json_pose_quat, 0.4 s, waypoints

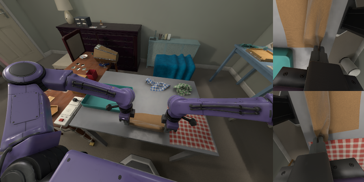R 339 -107 56, -16 -1 -99, 99 4 -16, 3. L 329 126 57, -16 -1 -99, -99 -4 16, 5. Base. Camera 126 18 591, 64 15 -75, 23 -97 0
{"right": {"position": [0.339, -0.107, 0.056], "rotation": [0.055, -0.689, -0.720, 0.058], "gripper": 0.003}, "left": {"position": [0.329, 0.126, 0.057], "rotation": [0.061, 0.719, -0.690, -0.055], "gripper": 0.005}, "base": [0.000, 0.000, 0.000]}

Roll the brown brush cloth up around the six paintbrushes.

{"right": {"position": [0.357, -0.107, 0.061], "rotation": [0.063, -0.688, -0.719, 0.071], "gripper": 0.004}, "left": {"position": [0.347, 0.127, 0.062], "rotation": [0.070, 0.718, -0.689, -0.065]}}
